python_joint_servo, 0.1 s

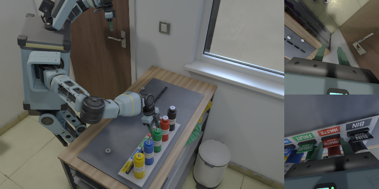R joints 93 62 -99 91 -115 68 -98, 521 -459 51, 23 -23 -94, 70 71 0, 53. L joints 124 56 -81 113 107 -105 51, 404 267 358, 8 -1 -100, 17 99 0, 39. Torso joints 491. Base. Camera 242 -1277 1025, 18 75 -64, 97 -24 0
right.servo_j([1.629, 1.079, -1.725, 1.582, -2.013, 1.188, -1.719])
right.gripper.move(0.053)
left.servo_j([2.157, 0.972, -1.415, 1.972, 1.866, -1.838, 0.883])
left.gripper.move(0.039)
torso.move(0.491)
base.move(0.000, 0.000, 0.000)

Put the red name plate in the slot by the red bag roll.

right.servo_j([1.629, 1.081, -1.725, 1.581, -2.013, 1.187, -1.721])
right.gripper.move(0.065)
